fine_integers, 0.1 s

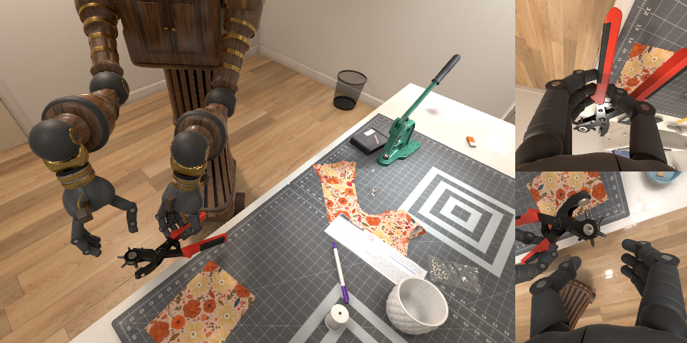R 746 -37 180, 26 22 -94, 52 -85 -6, 61, tips 0 -40 145, 23 39 146, 0 39 146, -23 39 146. L 700 90 127, 25 -19 -95, 51 86 -4, 10, tips 0 15 144, 23 -12 146, 0 -13 147, -23 -15 146. Camera 1069 260 740, -69 3 -73, -1 100 4
74623,-3707,18025,-28506,-7839,-4669,6098,0,-4002,14455,2303,3866,14628,0,3866,14628,-2303,3865,14628,69967,9044,12748,7471,27364,-1719,980,0,1453,14447,2303,-1163,14578,0,-1298,14654,-2303,-1462,14629

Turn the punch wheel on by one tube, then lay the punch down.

74595,-3636,17868,-28551,-7717,-4675,6143,0,-4049,14459,2303,3863,14608,0,3863,14608,-2303,3863,14608,70183,8523,12895,7808,27207,-1842,0,0,-1148,13048,2303,105,14042,0,179,14062,-2303,130,13932
